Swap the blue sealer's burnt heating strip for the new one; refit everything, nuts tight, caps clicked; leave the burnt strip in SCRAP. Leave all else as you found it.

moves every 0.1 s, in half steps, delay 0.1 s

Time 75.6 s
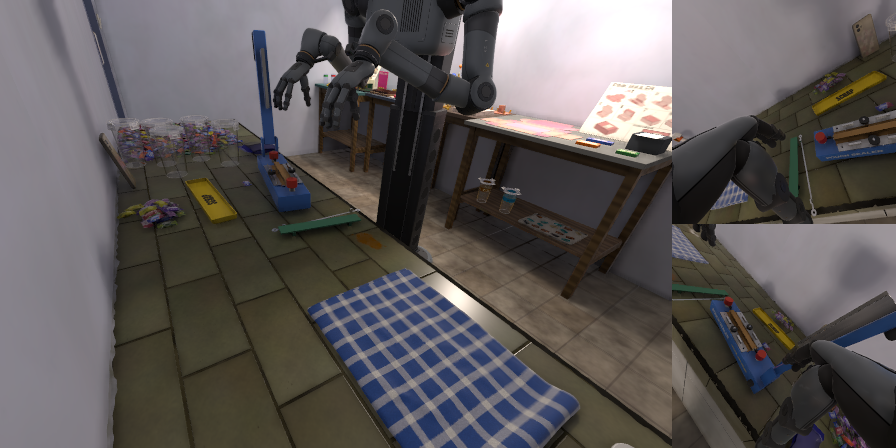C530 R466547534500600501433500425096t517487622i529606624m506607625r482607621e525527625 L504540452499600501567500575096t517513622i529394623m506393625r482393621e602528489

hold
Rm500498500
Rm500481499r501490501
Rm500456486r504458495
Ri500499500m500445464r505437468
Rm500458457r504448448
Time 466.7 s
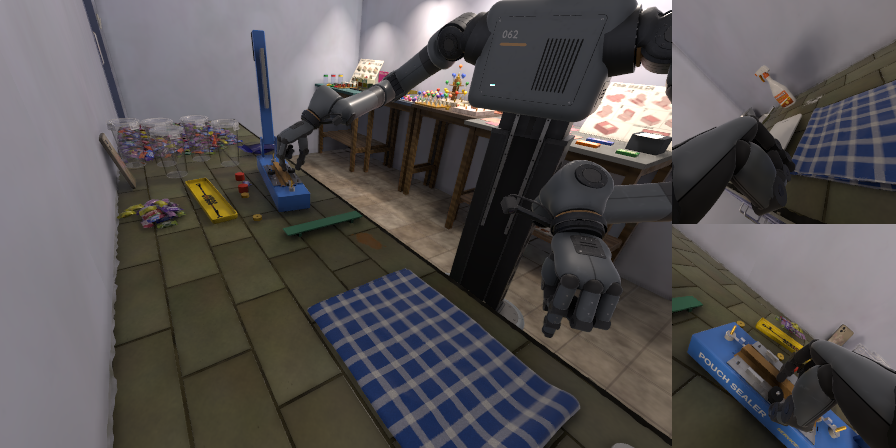C530 R468581474491599494420489441017t517523624i526570625m506544575r487540567e550521558 L578582324489594468530534589000t524456581i524453624m506456575r487459567e681545375

R497500499508440493500
R496500500507440495500e440416479
R496498500507442495500
R499498496504452494500
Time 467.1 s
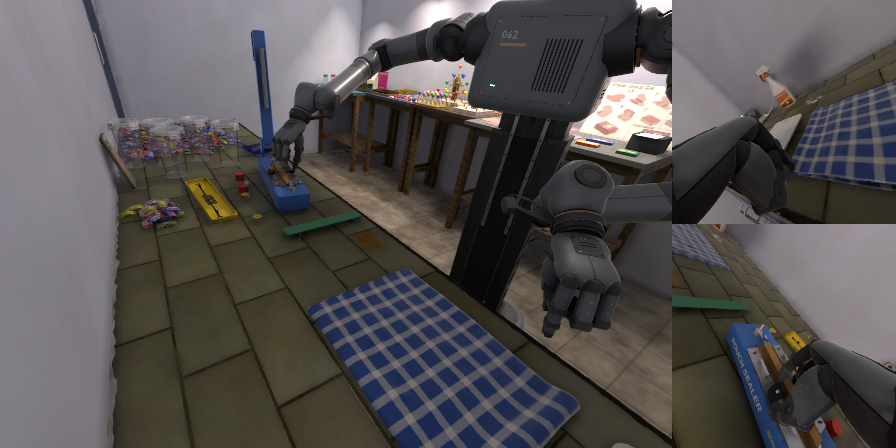C530 R467581474496600497449496414017t517523624i526570625m506544575r487540567e540505556 L578582324489594468530534589000t524456581i524453624m506456575r487459567e681545375

R500500496502464495500
R503510497503478497500
R502514499t500504500i500498500
R502512499t500510500i499492500
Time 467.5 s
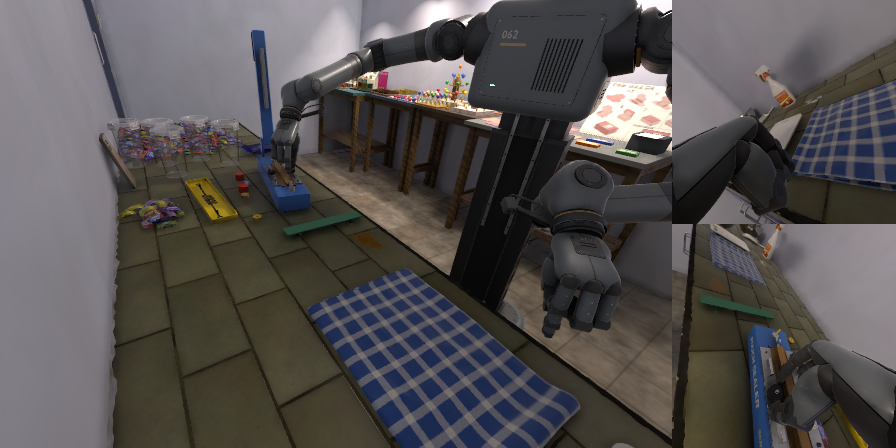C530 R467582474500600499474499403017t517523624i526570625m506544575r487540567e536507552 L578582324489594468530534589000t524456581i524453624m506456575r487459567e681545375

Rt500504500i500495500
Rt500509498i499495499m500500499r500500499
Rt501515496i499489496m500500497r500500497
Rt502522493i499482493
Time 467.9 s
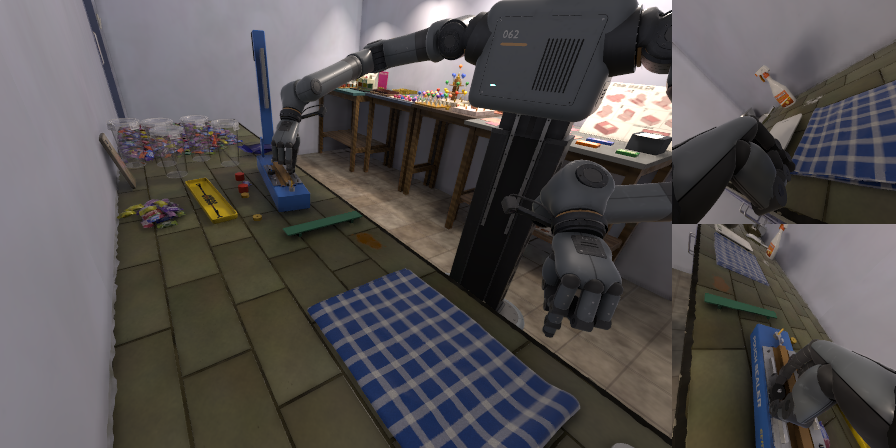C530 R467582474500600500475500403011t517527624i525564625m506544575r487540567e536507552 L578582324489594468530534589000t524456581i524453624m506456575r487459567e681545375

R501508502498504501500m500500497r500500497
R499508503500522500500m500500497r500500497
R499508503500542500500m500500497r500500497
R500508504500550500500t504517495m500500497r500500497
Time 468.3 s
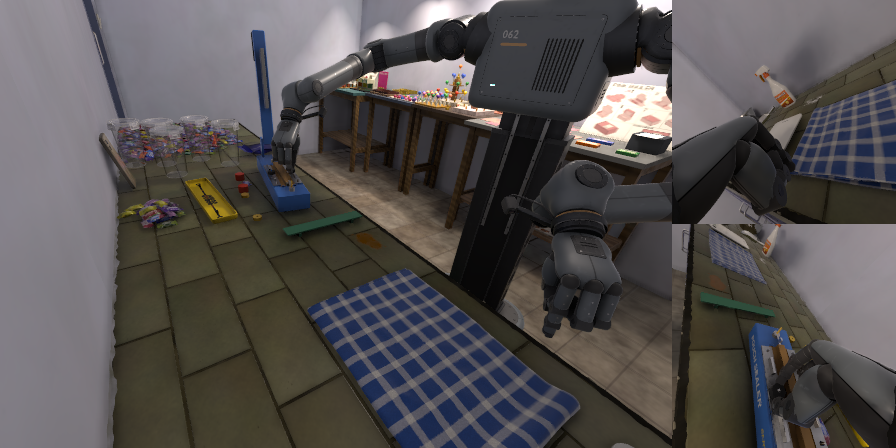C530 R467583474500600500465500406005t515532623i525562624m506544570r487540562e536504553 L579582324489594468530534589000t524456581i524453624m506456575r487459567e681545375

R501508504498552501500m500500497r500500497
R501508502498552501500
R501506502500550500500t508517495m500500497r500501498
R499506503500534500500
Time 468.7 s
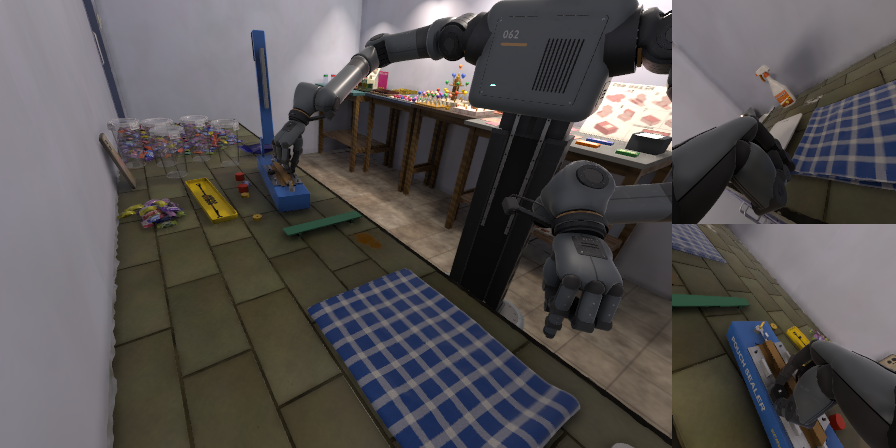C530 R468583474500600500437500422004t511532622i525561624m506544567r487540559e539504555 L579582323489594468530534589000t524456581i524453624m506456575r487459567e681545375

hold
Rt511517495m500501498r500501499
hold
hold
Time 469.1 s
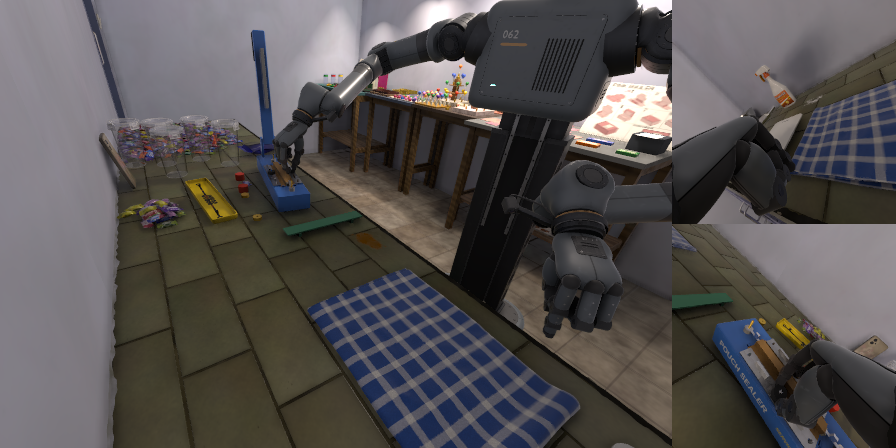C530 R468583474500600500427500432004t511532622i525561623m506544565r487542558e541509556 L579582324489594468530534589000t524456581i524453624m506456575r487459567e681545375

Rt506509498i499492498 L498500501
Rt499500500i500499500m500499501
Rt499499500i500501500
Rt500498500i500502500
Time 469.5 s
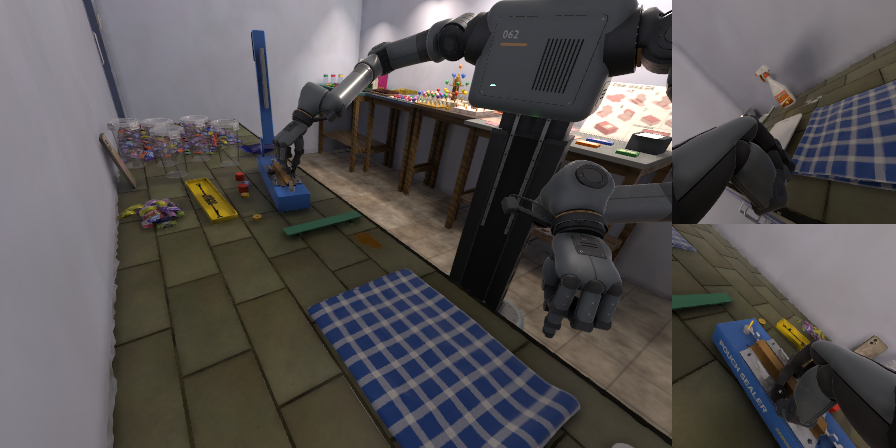C530 R468583474500600500427499432006t510531622i525562624m506544565r487542557e541509556 L578582324489594468530534589000t524456581i524453624m506456575r487459567e681545375

Rt501498500i500503500
Rt501497500i500504500
hold
Ri500503501
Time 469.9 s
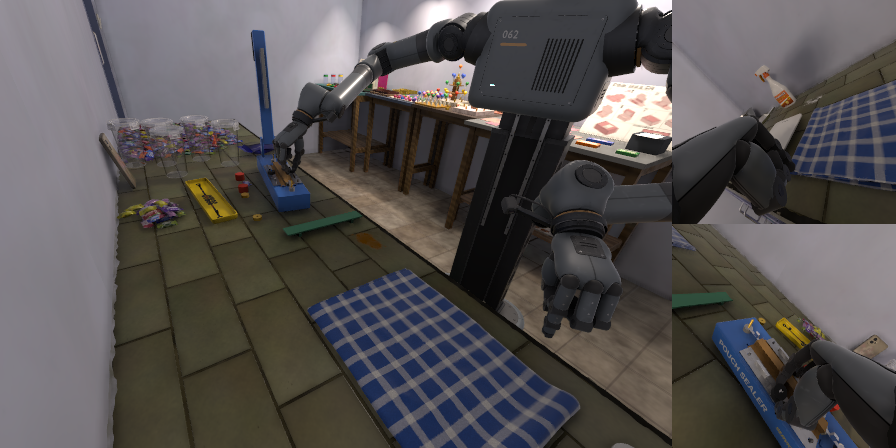C530 R468583474500600500427500432010t511528622i525564623m506544565r487542557e542509556 L578582324489594468530534589000t524456581i524453624m506456575r487459567e681545375

Ri500503501
Ri500503501
hold
Ri500503501
hold
R499496503i500504501
R498482501
R492468497500502500500
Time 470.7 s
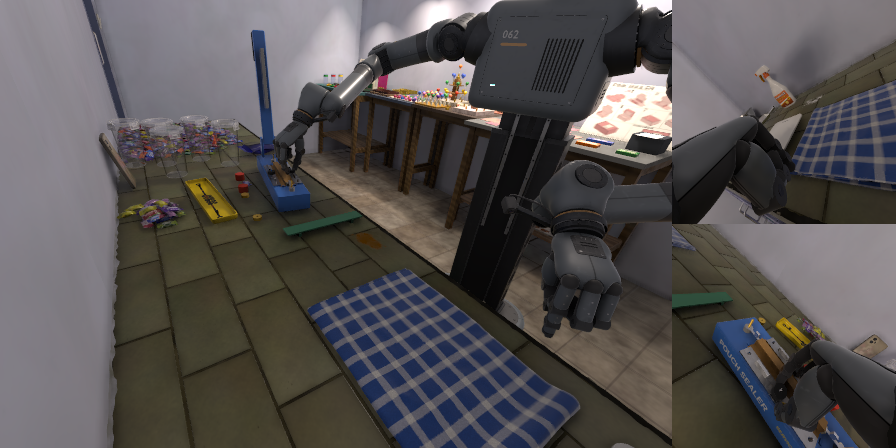C530 R468583474500600500426500432011t511527622i525566624m506544565r487542557e542508557 L578582324489594468530534589000t524456581i524453624m506456575r487459567e681545375

R483460490501506502500i500502500m500500501r500499501
R466470479503512503500t503495501i500502500m500500505r500499505
R445486464507518506500t504495501m500500506r500498506
R424500451509522507500t505496501m500500506r500499506
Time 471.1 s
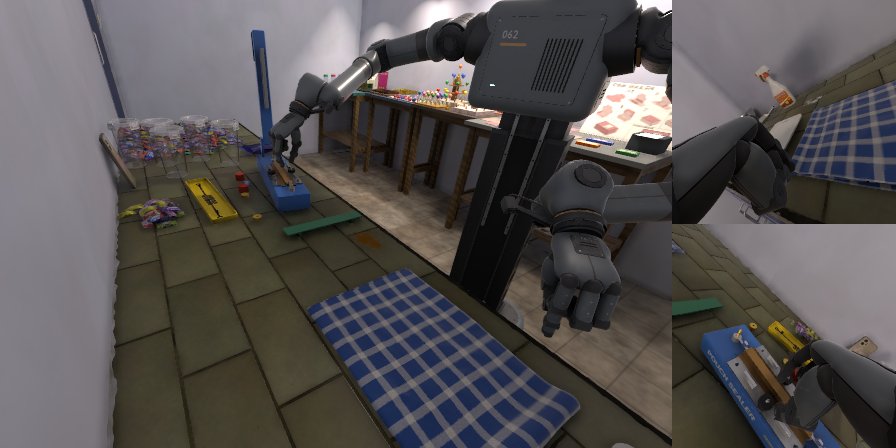C530 R464576472499600501423499436013t511526623i525569624m506544566r487541559e539508555 L578582324489594468530534589000t524456581i524453624m506456575r487459567e681545375

R410506441510526509500m500500505r500500505
R411512443510528509500t502499500i500501500m500500504r500500503
R422524449508524510500r500500502
R442542458507518508500
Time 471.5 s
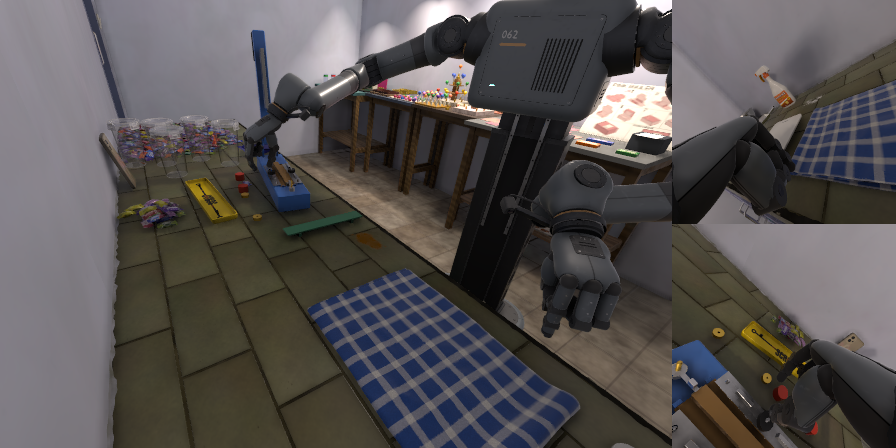C530 R444578460494599509412499453018t516522623i526570624m506543574r487540566e527522533 L578582324489594468530534589000t524456581i524453624m506456575r487459567e681545375

R464562474504512505500
R482562488501506504500
R495550498
R501532502
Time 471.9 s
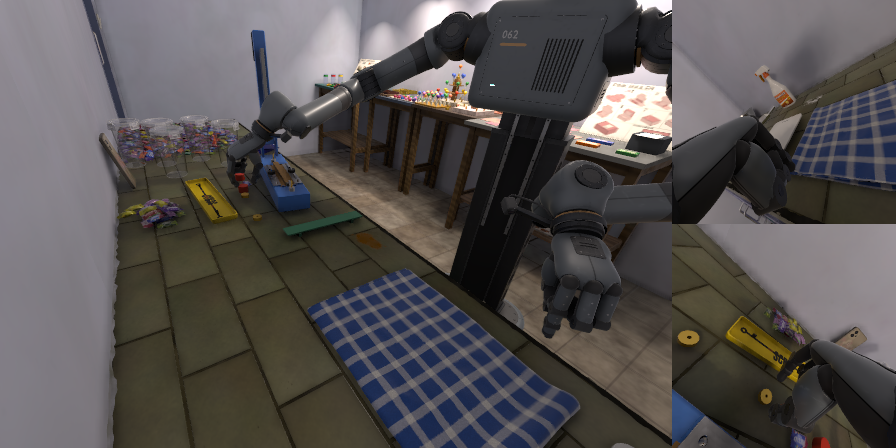C530 R437589455492599513408498460019t516522623i526571624m506544575r487540566e526529522 L578582324489594468530534589000t524456581i524453624m506456575r487459567e681545375

hold
hold
R500500500
hold
hold
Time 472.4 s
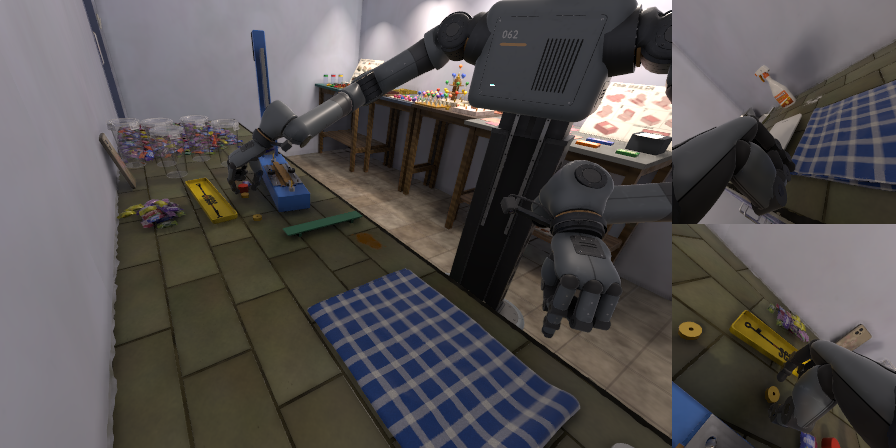C530 R437592455491599513408497460019t516522623i526571624m506544575r487540566e526530522 L578582324489594468530534589000t524456581i524453624m506456575r487459567e681545375

R498508501
R494518500
R496522500
R498520501t501503500i500499500
R500512500t500508500i499493500
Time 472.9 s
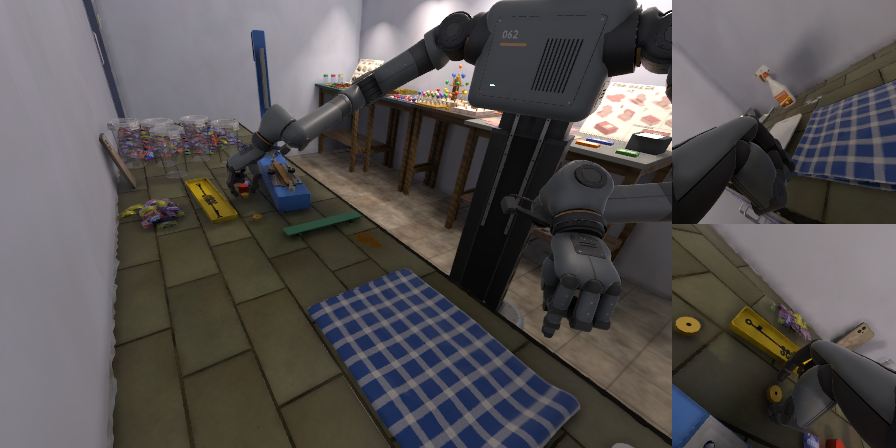C530 R436596456492599513409497460019t516522623i526571624m506544575r487540566e527531520 L578582324489594468530534589000t524456581i524453624m506456575r487459567e681545375

R500506500t500512500i499490500
R500506500i499490500
Rt501505499i500497499
Rt502507497i499493497m500500497r500500497
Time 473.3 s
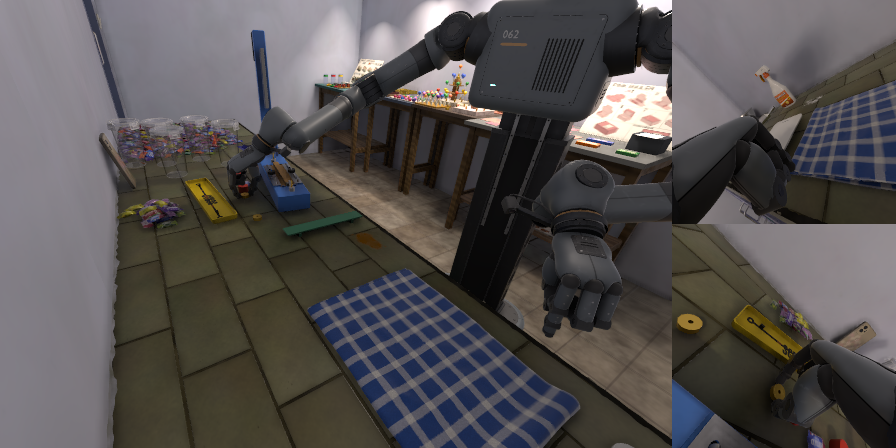C530 R436596455491599513409497460008t516529624i525564625m506544575r487540566e527531520 L578582324489594468530534589000t524456581i524453624m506456575r487459567e681545375

Rt502512496i499490496
Rm500500497r500500497
Rt503511497i499490497m500500497r500500497
Rm500500497r500500497
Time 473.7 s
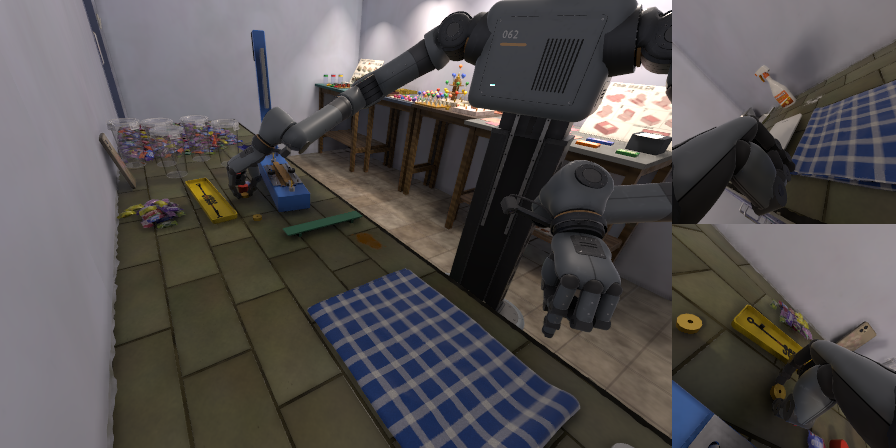C530 R436596455491599512409497460006t515530623i525562624m506544571r487540563e527532520 L578582324489594468530534589000t524456581i524453624m506456575r487459567e681545375

R501502502m500500497r500500497
R501496502
R500486500m500500497r500501497
R500478500t503506499i500493498m500500497
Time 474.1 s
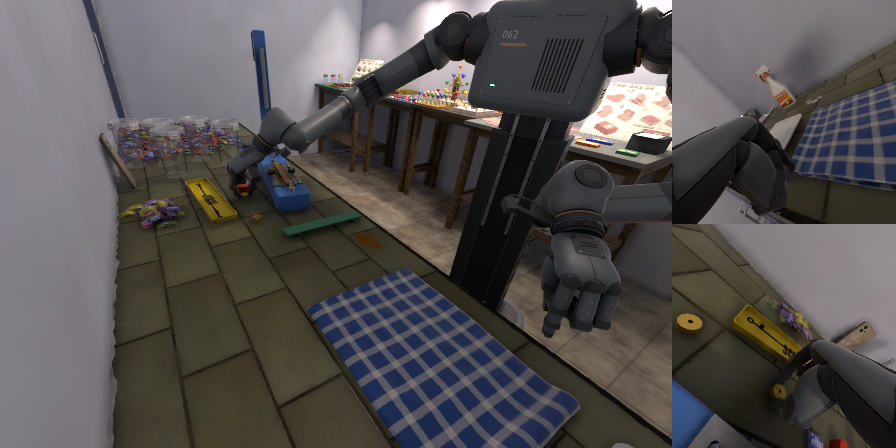C530 R436596456491599513409497460006t515531623i525563624m506544568r487540560e527531520 L578582324489594468530534589000t524456581i524453624m506456575r487459567e681545375

R500478500t503503500i500496499m500500497
R502488499t502503500m500501498r500501499
R500496500m500501500r500501500
Rt501506499
